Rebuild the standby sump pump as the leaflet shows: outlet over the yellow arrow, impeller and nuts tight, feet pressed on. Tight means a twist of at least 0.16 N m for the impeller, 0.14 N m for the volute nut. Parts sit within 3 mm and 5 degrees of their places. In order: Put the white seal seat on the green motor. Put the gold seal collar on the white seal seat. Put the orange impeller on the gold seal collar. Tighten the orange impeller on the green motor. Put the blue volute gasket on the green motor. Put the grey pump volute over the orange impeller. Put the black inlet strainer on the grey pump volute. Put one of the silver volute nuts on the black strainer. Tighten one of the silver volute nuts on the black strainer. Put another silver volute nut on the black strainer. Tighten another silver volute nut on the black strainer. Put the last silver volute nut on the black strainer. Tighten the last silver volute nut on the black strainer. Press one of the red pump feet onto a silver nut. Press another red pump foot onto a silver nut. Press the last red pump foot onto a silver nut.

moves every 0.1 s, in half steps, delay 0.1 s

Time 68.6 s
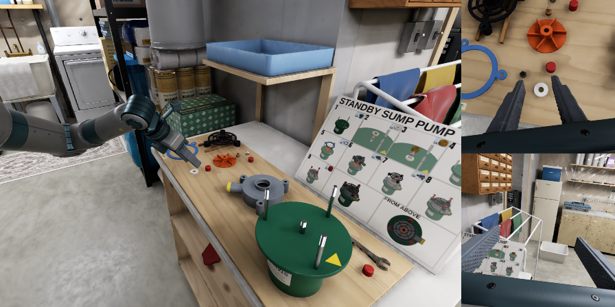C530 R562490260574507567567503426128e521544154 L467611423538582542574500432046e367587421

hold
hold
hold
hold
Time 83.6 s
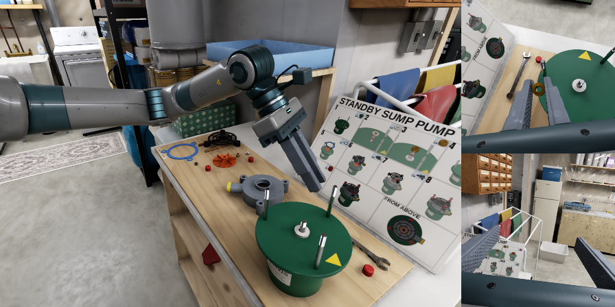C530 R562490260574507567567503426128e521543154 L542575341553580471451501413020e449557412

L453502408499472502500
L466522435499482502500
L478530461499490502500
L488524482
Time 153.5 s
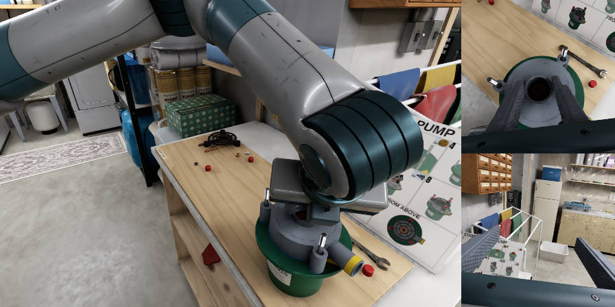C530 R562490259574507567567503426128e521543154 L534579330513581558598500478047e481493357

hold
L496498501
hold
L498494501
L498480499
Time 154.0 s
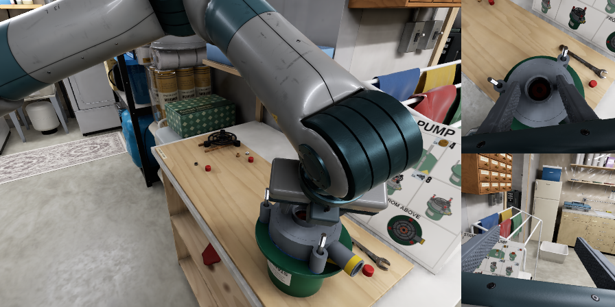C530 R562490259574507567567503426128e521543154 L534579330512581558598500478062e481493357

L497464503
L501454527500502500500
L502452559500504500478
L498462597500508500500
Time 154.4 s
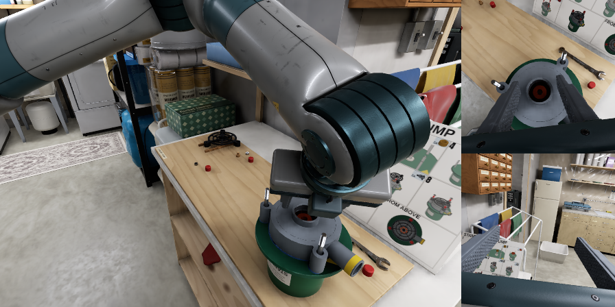C530 R562490259574507567567503426128e521543154 L534574332513581558598501478062e479490360

L490474624500510500500
L477488637500512500500
L465500640500512500500
L458512636500514500500e431494614
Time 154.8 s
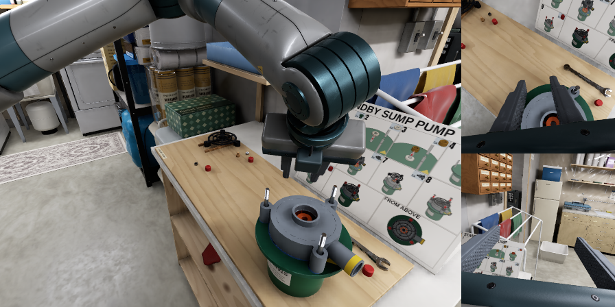C530 R562490260574507567567503426128e521543154 L533570352516581557596500472040e470487378

L452520634500514500500
L451524632500516500500
L447528631500516500500
L447530631501516498500e413518603
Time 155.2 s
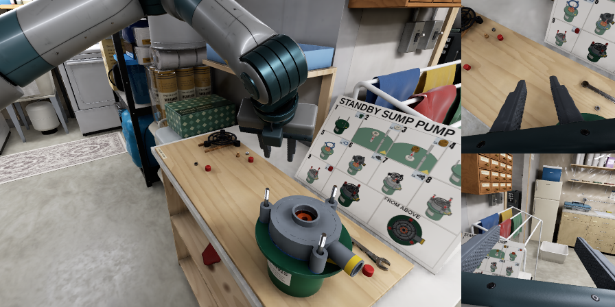C530 R562490259574507567567503426128e521543154 L526573374521581555593500464040e457487398

L447532631502516499500e408522599
L448534629502516501500e403522594
L446534628500516500500e396528591
L446536628500516500500e391532586
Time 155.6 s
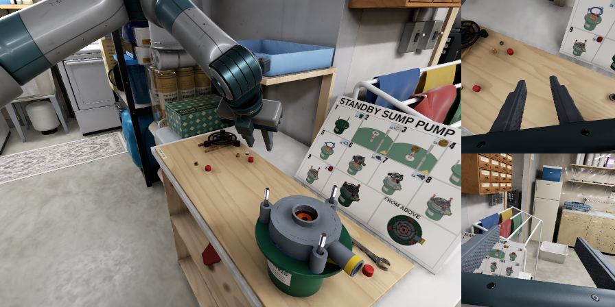C530 R562490260574507567567503426128e521543154 L518579395526580554590500455040e441490414

L448536629500518500500e386536580
L448536629500518500500
L450536629501518498500e375564575
L448536629501516498500e375570567
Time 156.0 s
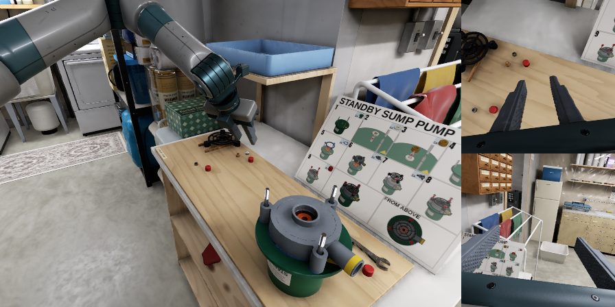C530 R562490260574507567567503426128e521544154 L510585416531580550585500447040e421497427

L450536629501516498500e376580559
L449536631502516499500e379576547
L451536632502516499500
L451536630502516499500
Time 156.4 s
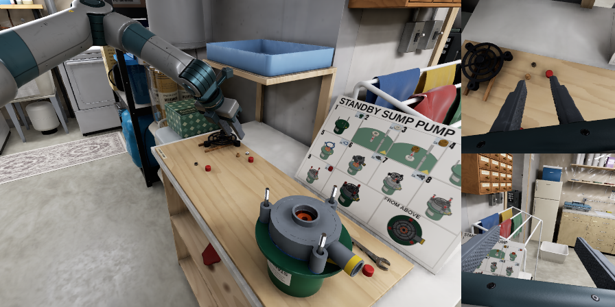C530 R562490260574507567567503426128e521543154 L502592438536580547579500439040e401509436

L453536630501514498500
L453536630501512498500e418550512
L454538628501512498500e427548509
L458538621501510498500
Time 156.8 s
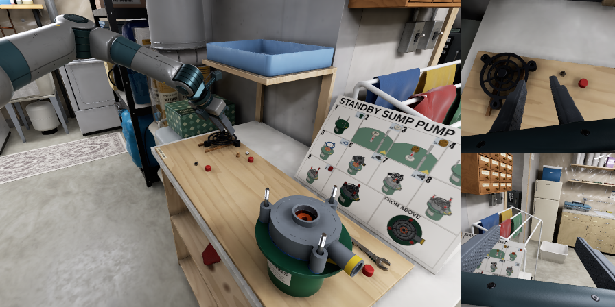C530 R562490260574507567567503426128e521543154 L495598459540580544574500433040e386517439

L463536610501510498500
L473532582
L481528555
L491518526
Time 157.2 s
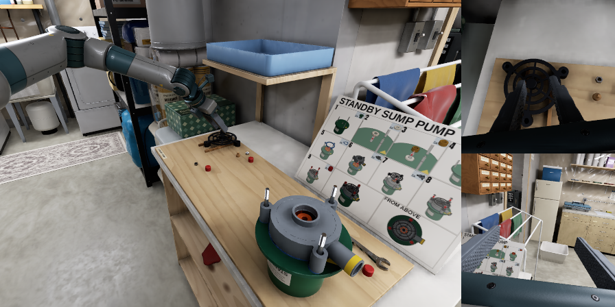C530 R562490260574507567567503426128e521543154 L489604477543580542570499429040e380522439

L495508511502500501500
hold
hold
hold
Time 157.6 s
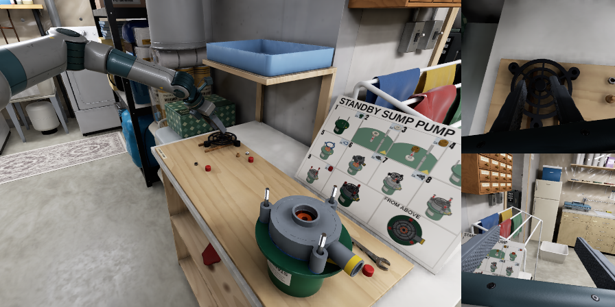C530 R562490260574507567567503426128e521543154 L489606479543580542570500429040e380523439

hold
L499498498
L501498496
hold
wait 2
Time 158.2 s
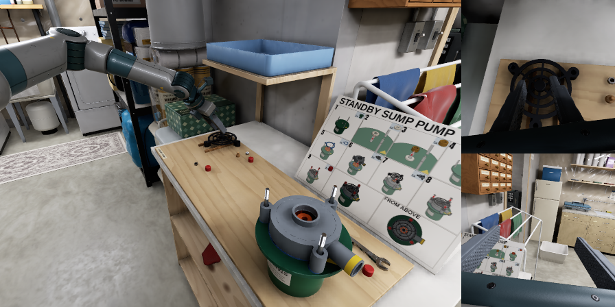C530 R562490260574507567567503426128e521543154 L489606479543580543570500429040e381523439

hold
L505512504
L512528510
L514540510e533512501
L512540510e531510500
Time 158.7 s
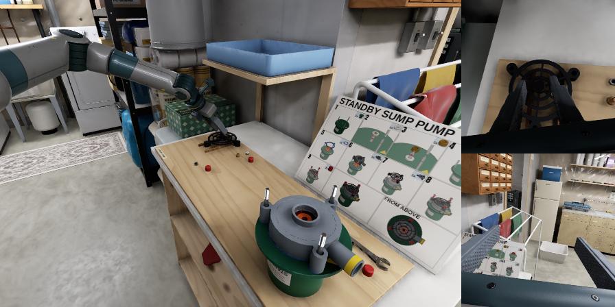C530 R562490260574507567567503426128e521543154 L490610480543580542570500429040e383524439

L505526505
hold
L498502499
L499498498500500500460
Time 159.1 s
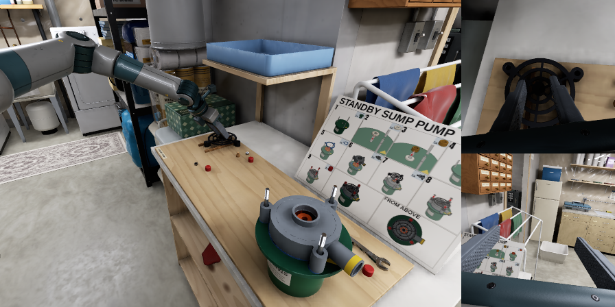C530 R562490260574507567567503426128e521543154 L491613481543580542570500429040e385525439

hold
hold
hold
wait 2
L499476498
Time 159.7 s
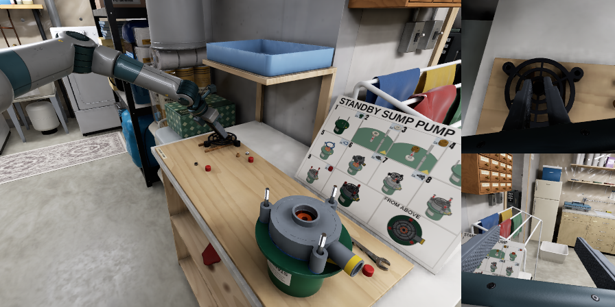C530 R562490260574507567567503426128e521543154 L491613481543580542570500429020e385525439

L502452492
L508426471501506498500
L516416444500510500500
L524420413500516500500e497466497
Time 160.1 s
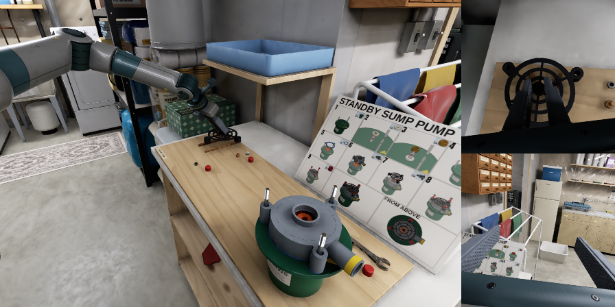C530 R562490260574507567567503426128e521543154 L492604477544580542569500427020e383522439

L532428391500518500500e505468497
L537440375500522500500e518470497
L539448368500522500500e519474497
L540454364498524499500e530472496
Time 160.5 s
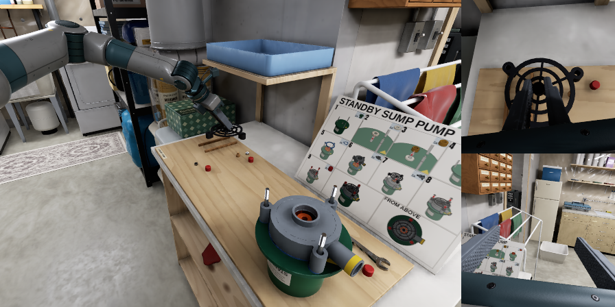C530 R562490260574507567567503426128e521543154 L498594458548579537560500420020e384516438

L540456362498526499500e535472495
L539456361500528500500e539472494
L539458361500530500500e543472493
L537456361500530500500e546470492
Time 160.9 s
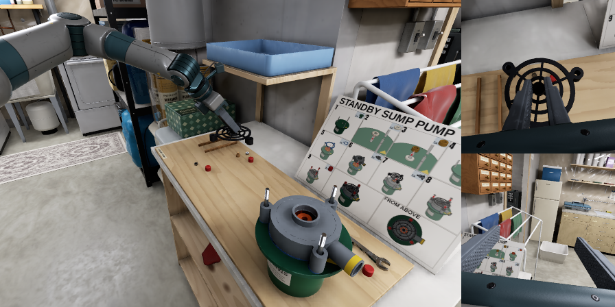C530 R562490260574507567567503426128e521543154 L505587435553579529547500412020e389512438

L536458363498530499500e553470490
L537458361498530499500e558468487
L537456361500532500500e563466484
L537456361500532500500e566462481
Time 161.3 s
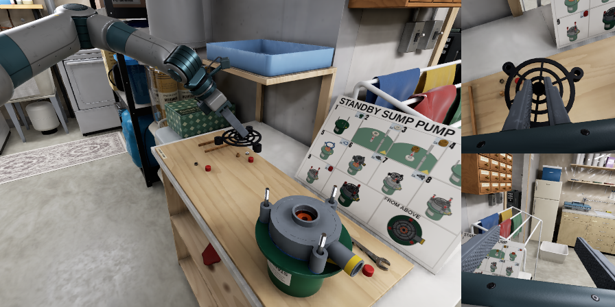C530 R562490260574507567567503426128e521543154 L511580413558579519532500405020e398506436

L534456362500532500500e569462478
L534454362498530499500e572462474
L534454362498530499500e575462471
L534454362500530500500e578462468
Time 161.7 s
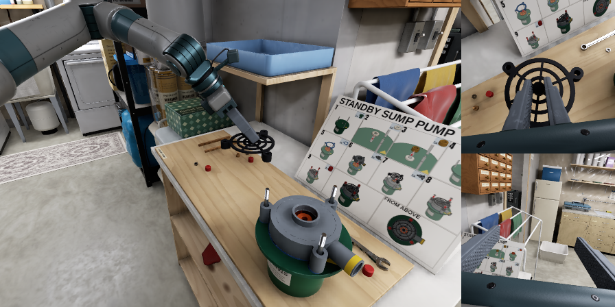C530 R562490260574507567567503426128e521543154 L517573390560580509515500401020e409500432

L534454362500530500500e579462464
L534456362500530500500e580462458
L534456362498528499500e582462452
L534458362498528499500e583462448
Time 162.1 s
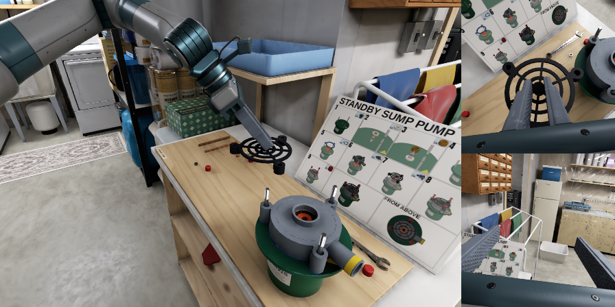C530 R562490260574507567567503426128e521543154 L523566367560580499498501400020e423493425

L536458363498526499500e584464443
L536464363500524500500e588468437
L536470365501522498500e589474433
L535482373501518498500e587482433
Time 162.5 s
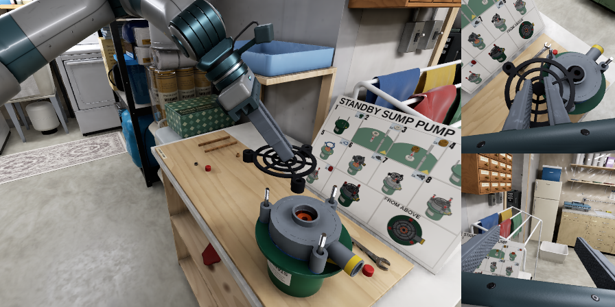C530 R562490260574507567567503426128e521543154 L530560344559580491484501401020e437487415

L532494386499516498500e577492440
L523510419498510499500
L514518450
L504516478
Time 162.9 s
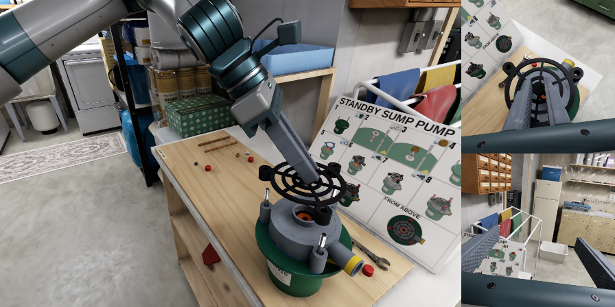C530 R563490259574507567567503426128e521543154 L535561329559580487477500403020e448486406

L500508492
hold
hold
hold
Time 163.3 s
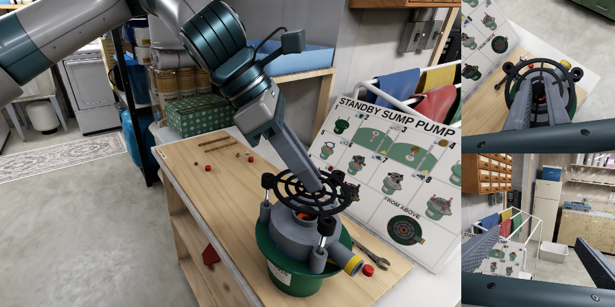C530 R562490260574507567567503426128e521543154 L535562328559580486477500403020e449487405

hold
hold
L495498503
L493500504
hold
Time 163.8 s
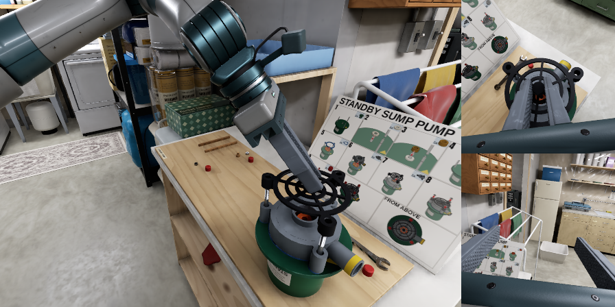C530 R562490259574507567567503426128e521543154 L535562328559580486477500403020e449487405

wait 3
L498498499
L500502500
L499504502498502499500
L499508502
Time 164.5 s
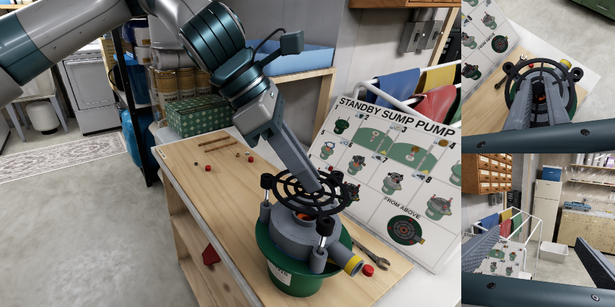C530 R562490259574507567567503426128e521543154 L535563328559580486477500403020e449488406

L498510501
L498510501
L498512501
L498512501
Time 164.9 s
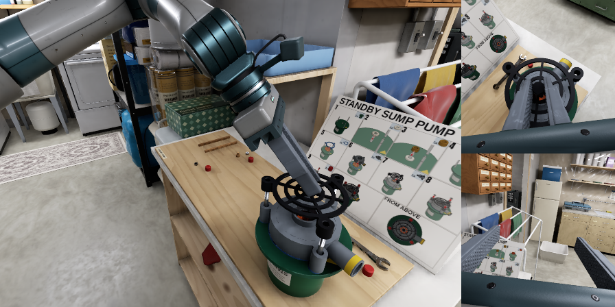C530 R562490260574507567567503426128e521543154 L535565328559580485476499403020e449490407

L496512499
L496512501
L496510501
L498510501
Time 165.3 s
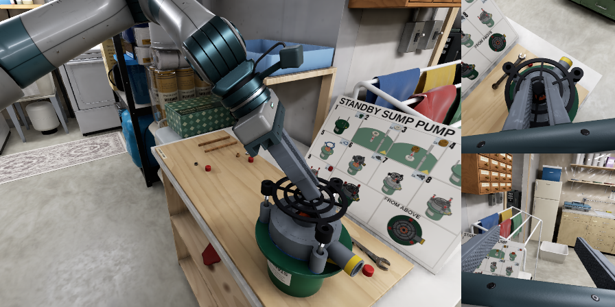C530 R562490260574507567567503426128e521543154 L535567328559580485476499403020e450491407

L498510501
L498512499
L496512499
L496512501e505504497
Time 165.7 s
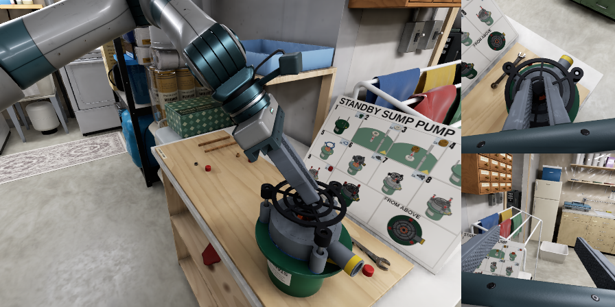C530 R562490259574507567567503426128e521543154 L535569328559580485477499403020e451493407

L496512501
L498512501
L498512501
L498510501
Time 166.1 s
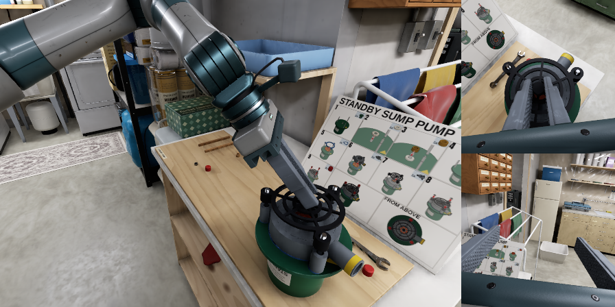C530 R562490259574507567567503426128e521543154 L535572328559580485477499403020e451494407

L498510501
L496510501
L496510501
hold
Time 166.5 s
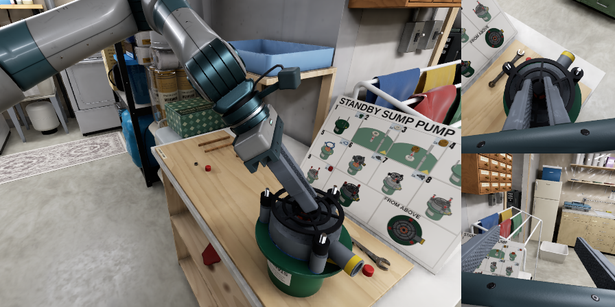C530 R562490259574507567567503426128e521543154 L535574328559580485477499403020e452495407

hold
hold
L498498501500500500514
L496494501
